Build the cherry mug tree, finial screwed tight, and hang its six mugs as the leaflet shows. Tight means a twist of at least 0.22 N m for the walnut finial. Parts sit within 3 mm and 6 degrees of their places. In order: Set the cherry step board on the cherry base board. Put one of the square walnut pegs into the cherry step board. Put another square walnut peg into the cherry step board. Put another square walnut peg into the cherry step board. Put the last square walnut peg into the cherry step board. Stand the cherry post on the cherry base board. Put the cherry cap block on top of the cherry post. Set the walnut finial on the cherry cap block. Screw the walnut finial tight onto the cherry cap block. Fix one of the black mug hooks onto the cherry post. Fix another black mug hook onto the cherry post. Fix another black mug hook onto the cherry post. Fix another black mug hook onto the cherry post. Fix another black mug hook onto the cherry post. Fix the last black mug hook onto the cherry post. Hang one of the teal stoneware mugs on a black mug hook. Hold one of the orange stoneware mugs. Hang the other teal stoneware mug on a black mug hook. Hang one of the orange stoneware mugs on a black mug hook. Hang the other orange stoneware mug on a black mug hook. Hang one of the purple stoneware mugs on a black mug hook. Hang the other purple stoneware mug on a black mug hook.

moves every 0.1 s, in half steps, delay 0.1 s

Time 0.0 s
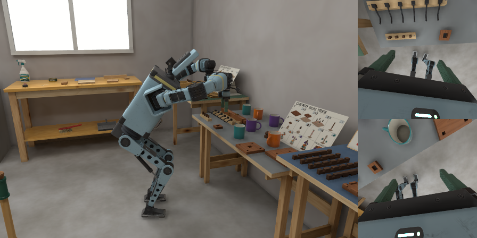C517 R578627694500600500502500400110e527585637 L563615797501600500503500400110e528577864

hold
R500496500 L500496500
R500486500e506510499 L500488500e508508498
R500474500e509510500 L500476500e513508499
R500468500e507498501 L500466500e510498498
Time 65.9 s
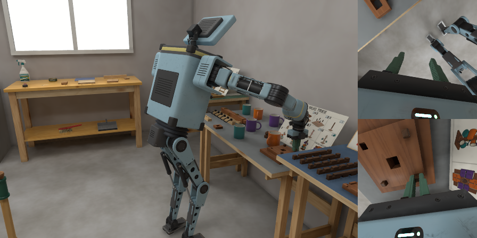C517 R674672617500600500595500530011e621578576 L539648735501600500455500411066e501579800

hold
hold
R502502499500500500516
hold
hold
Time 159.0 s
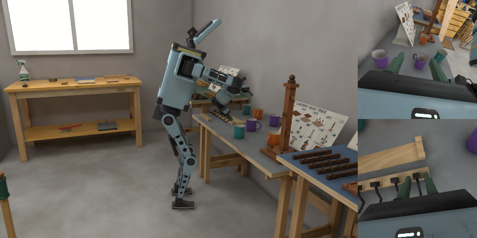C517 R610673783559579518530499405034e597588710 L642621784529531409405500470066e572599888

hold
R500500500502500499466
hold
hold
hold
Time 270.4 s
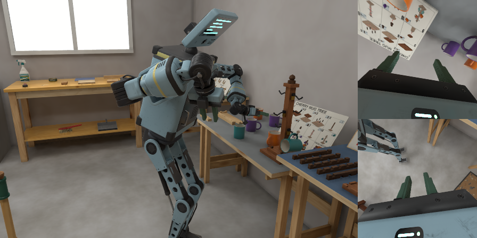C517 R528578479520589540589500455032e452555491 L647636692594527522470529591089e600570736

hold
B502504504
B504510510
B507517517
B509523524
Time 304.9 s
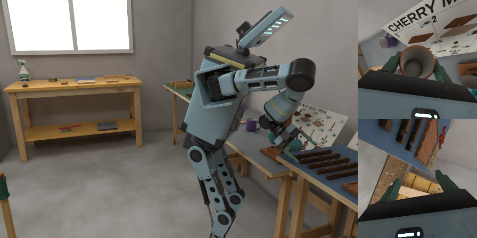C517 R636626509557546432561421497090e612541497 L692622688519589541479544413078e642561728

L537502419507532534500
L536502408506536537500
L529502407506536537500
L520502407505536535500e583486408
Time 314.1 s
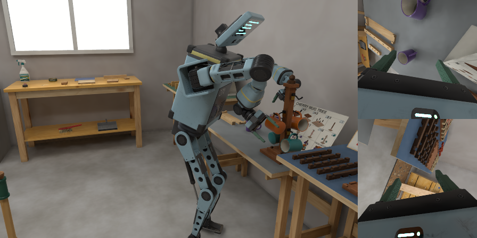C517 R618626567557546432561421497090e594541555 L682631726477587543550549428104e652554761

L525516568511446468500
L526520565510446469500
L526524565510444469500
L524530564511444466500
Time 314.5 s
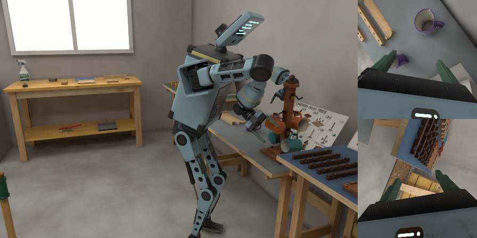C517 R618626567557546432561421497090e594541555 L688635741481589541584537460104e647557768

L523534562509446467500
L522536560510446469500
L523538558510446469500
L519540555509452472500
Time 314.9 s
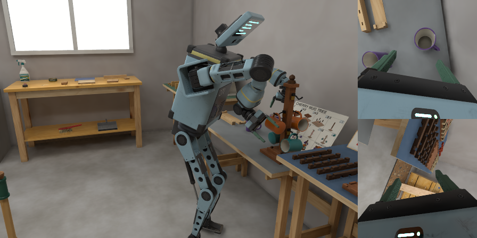C517 R618626567557546432561421497090e594541555 L693643755485590540599516502104e644560771

L517542550507462477500
L507544539504476485500
L499544527
L498528514501498497500
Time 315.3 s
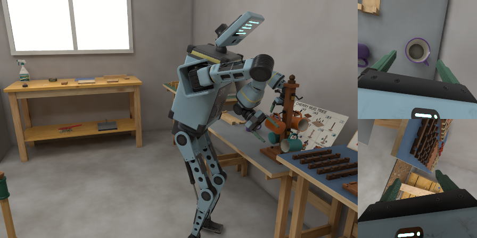C517 R618626567557546432561421497090e594541555 L696652765488591540596501527104e644563771

hold
L500500500
hold
hold
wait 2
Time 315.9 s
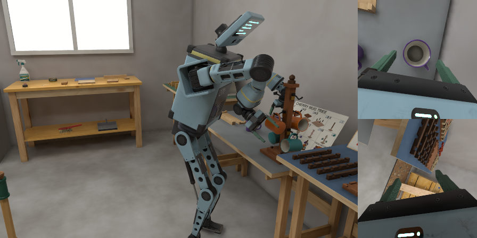C517 R618626567557546432561421497090e594541555 L696655766488591541596500528104e644563771

L495516509
L493534519
L492542521500502500500
L493538519
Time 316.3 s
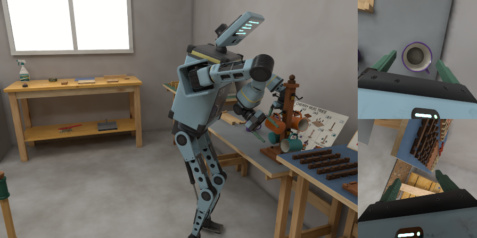C517 R618626567557546432561421497090e594541555 L694661769488591541596500527104e644565771

L495528513
L497518508
hold
L500502500
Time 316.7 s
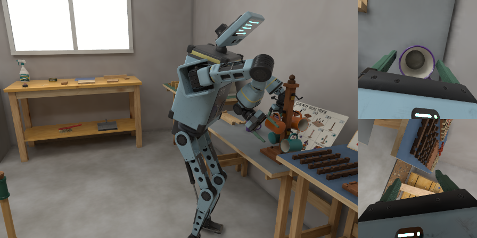C517 R618626567557546432561421497090e594541555 L694665771489591541596500527104e644567770

L500500500500500500460
L500500500500500500460
L500500500500500500460
L500500500500500500460
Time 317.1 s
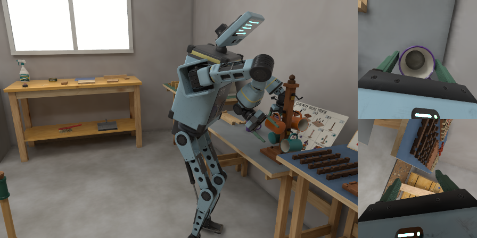C517 R618626567557546432561421497090e594541555 L694665771489591541596500527078e644567770

L500500500500500500460
L500500500500500500490
L500500500500500500490
L500500500500500500490
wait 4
L498472492496502502500
L495448480492508502500
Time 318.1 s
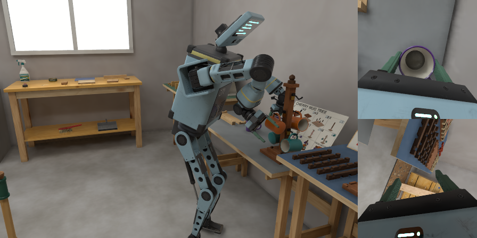C517 R618626567557546432561421497090e594541555 L693663770488591540597501526078e644566771

L489444454478522499500
L480452425465534501500
L479454413461538503500
L478456411460540504500
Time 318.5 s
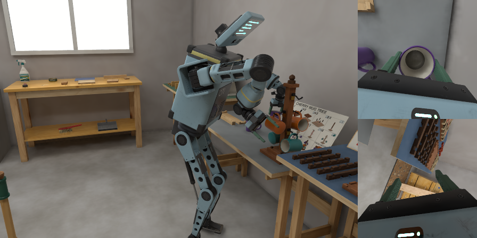C517 R618626567557546432561421497090e594541555 L690652756495598521600505503078e634563780

L475456410460540504500
L475454410459540502500
L475454410459540502500
L473454409460542504500
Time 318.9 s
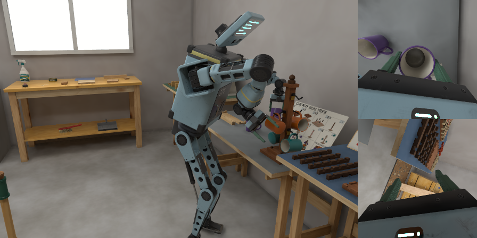C517 R618626567557546432561421497090e594541555 L684642737495600493596502471078e629562784

L473454409460540504500
L473452411458540504500
L473452411458540504500
L473450409459540502500
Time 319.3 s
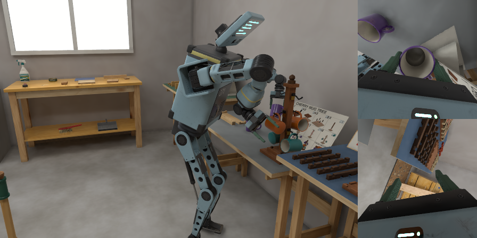C517 R618626567557546432561421497090e594541555 L678632718486593466582492444078e629561784

L470450413459540502500
L470450413458540504500
L470450413458540504500
L471450414460540504500e536492474
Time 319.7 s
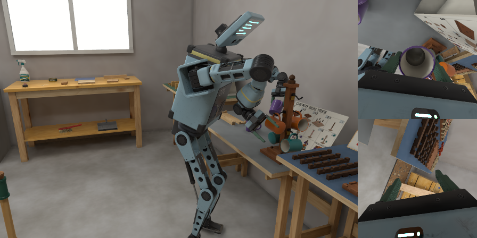C517 R618626567557546432561421497090e594541555 L672622698471579446562473426078e634561780

L470448417460540504500e540490468
L470446417459540502500e544494462
L468448418460540504500e546498456
L469448420460540504500e548500451
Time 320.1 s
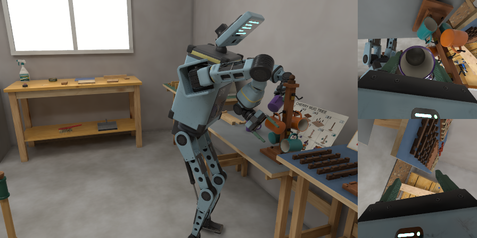C517 R618626567557546432561421497090e594541555 L665610680451560437538450422078e643559772

L470448421460540504500
L470452423460540504500
L473458429464534504500
L478472435470528503500e536524441
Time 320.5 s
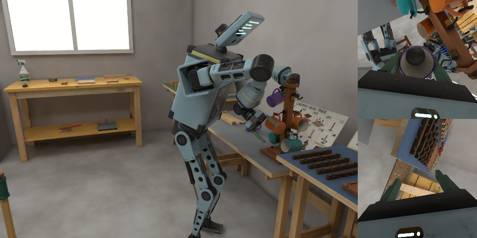C517 R618626567557546432561421497090e594541555 L658600663431541440517429432078e654561758

L491494449483518501500e527532450
L502514462492506502500e518532463
L505514478e509520481
hold
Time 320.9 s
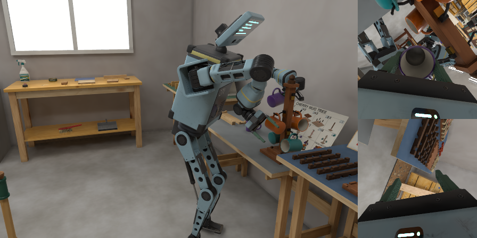C517 R618626567557546432561421497090e594541555 L657601654426535443512424437078e658567750

L501498502500500500500
hold
hold
hold
hold
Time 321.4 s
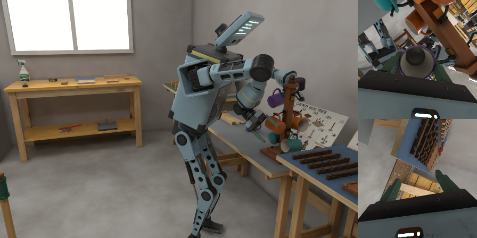C517 R618626567557546432561421497090e594541555 L658601655426536443512424437078e658567750

L499496494496506506500e507514486
L499492487494512511500e511528471
L501492478495516513500e513534456
L504492471494514511500e514532449
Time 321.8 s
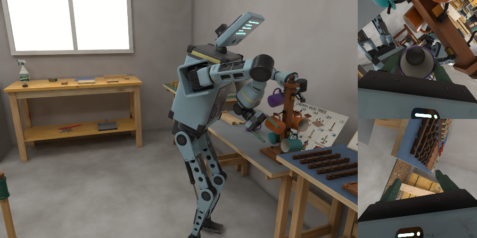C517 R618626567557546432561421497090e593541555 L658600652420530448512423438078e660572744

L507504468e510534455
L507510468497502504500e505532464
L507512472e503530470
L507518477e501530473
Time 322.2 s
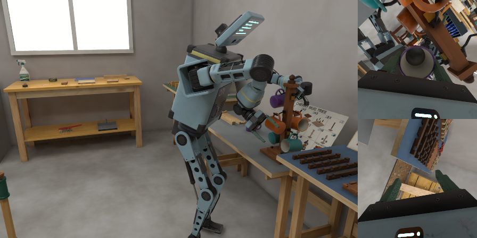C517 R618626567557546432561421497090e594541555 L659602645417526450512422439078e662578736

L507518481e499526478
L505514487e499518485
L501508493e498512492
hold
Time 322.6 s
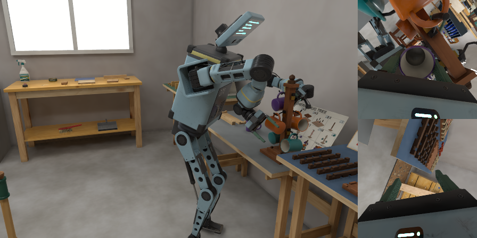C517 R618626567557546432561421497090e594541555 L660605642417526450512422439078e662583732

L500500500
hold
hold
L500500500502500499512
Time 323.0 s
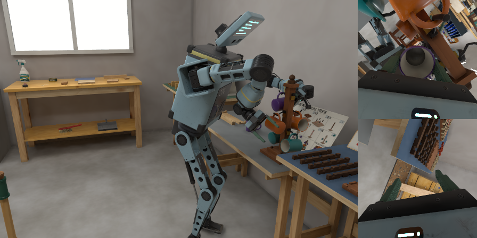C517 R618626567557546432561421497090e594541555 L660605642417526450512422439078e661583732

hold
hold
hold
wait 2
R490500478e475514461 L512496507e497506499
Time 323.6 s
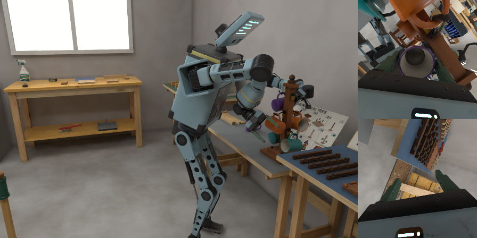C517 R618626567557546432561421497090e594541555 L660605642417527450512422438090e662583732

R477500456e442528419 L528490518e498510496
R466500432e405540388 L540486523
R460500419e370546380 L547486529500500500514
R461498426e366538399 L538496538491506491500
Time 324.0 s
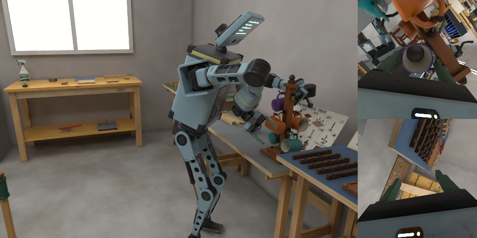C517 R612626556557547432561421497090e574549533 L667603647417527450512422438090e662583731

R468498442e384528431 L518514547478514477500
R481500465499500498500e427518463 L506538570465526463500
L504548593453538451500
L503556605447544448500
